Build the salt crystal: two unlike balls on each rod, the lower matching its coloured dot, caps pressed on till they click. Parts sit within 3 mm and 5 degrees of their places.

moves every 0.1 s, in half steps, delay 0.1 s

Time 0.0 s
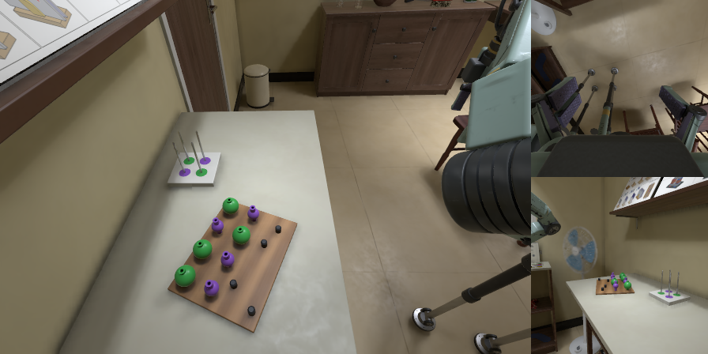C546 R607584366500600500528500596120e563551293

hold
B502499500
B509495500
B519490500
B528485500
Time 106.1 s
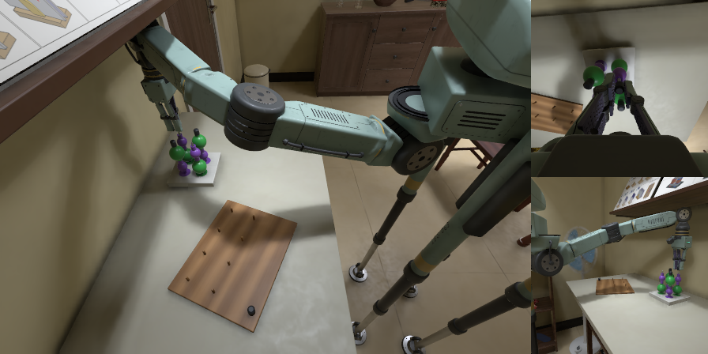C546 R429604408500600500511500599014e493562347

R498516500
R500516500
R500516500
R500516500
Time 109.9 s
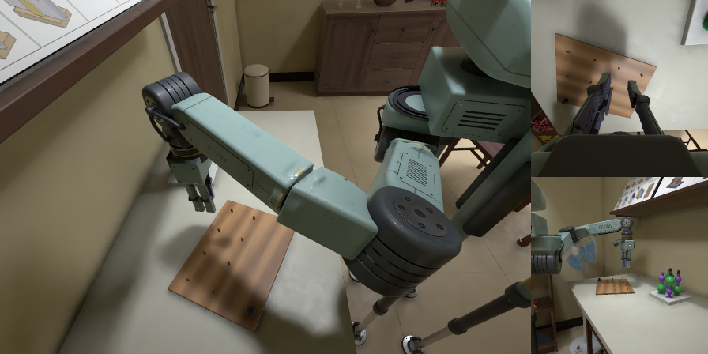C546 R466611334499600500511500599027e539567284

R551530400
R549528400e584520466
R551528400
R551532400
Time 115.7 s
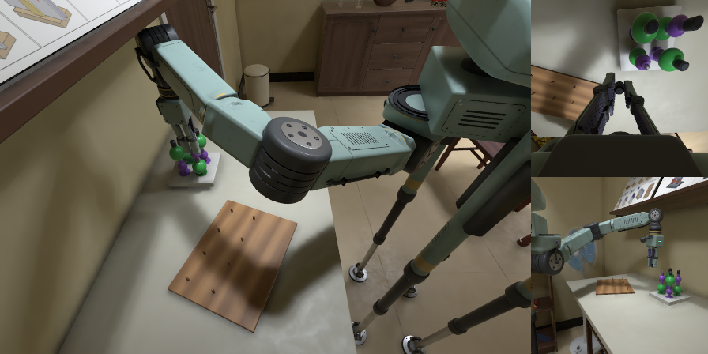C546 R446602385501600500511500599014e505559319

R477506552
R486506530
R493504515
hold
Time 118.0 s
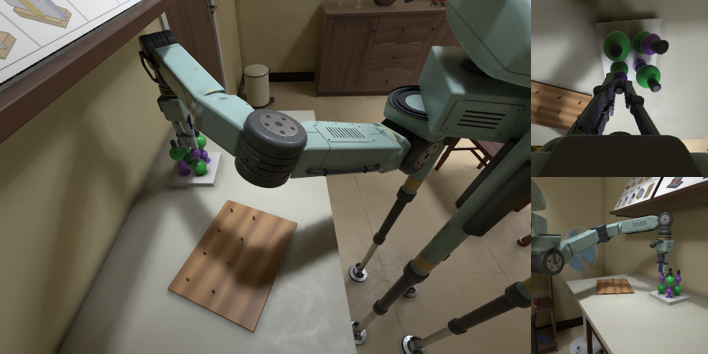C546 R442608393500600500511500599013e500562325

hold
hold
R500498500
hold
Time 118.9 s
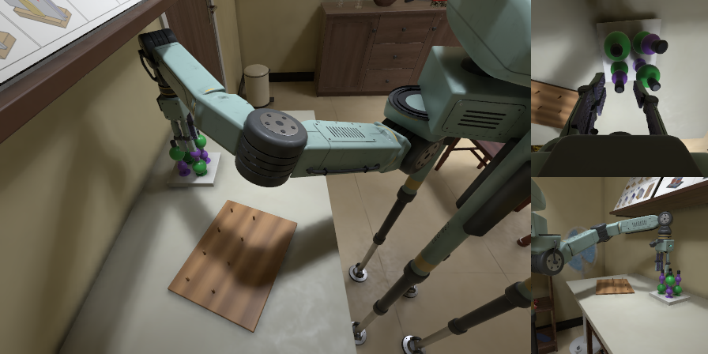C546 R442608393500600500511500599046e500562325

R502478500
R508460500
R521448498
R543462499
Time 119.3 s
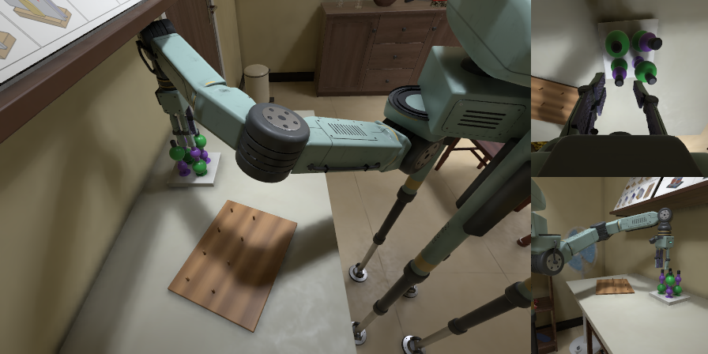C546 R444600393500600500511500599046e502558325

R566482499
R582496498
R589500496
R584498497
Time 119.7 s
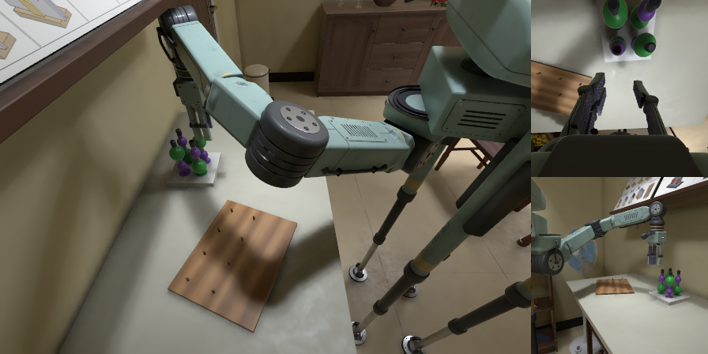C546 R460598392499600500511500599046e508555317

R572496498e528484473
R551490500
R533486501
R515488499
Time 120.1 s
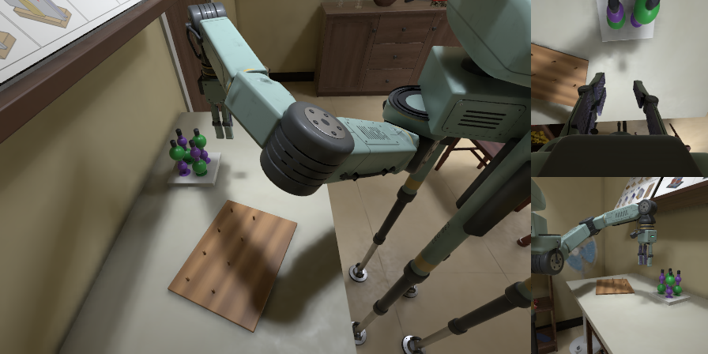C546 R472596392499600500511500599046e512553313

hold
hold
hold
hold
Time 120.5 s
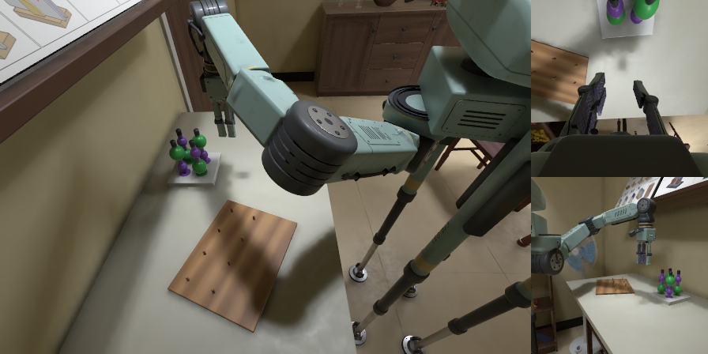C546 R472595392500600500511500599046e513552313

hold
hold
hold
hold
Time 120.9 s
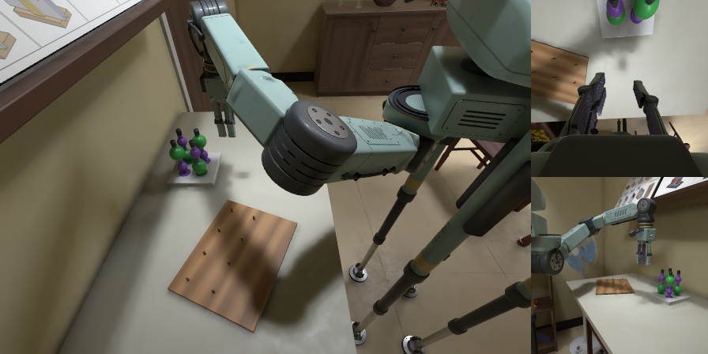C546 R472595392500600500511500599046e512552313

hold
hold
hold
hold
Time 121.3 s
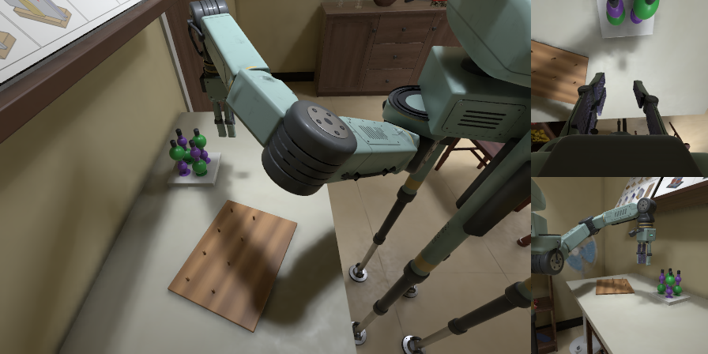C546 R472595392500600500511500599046e512552313

done
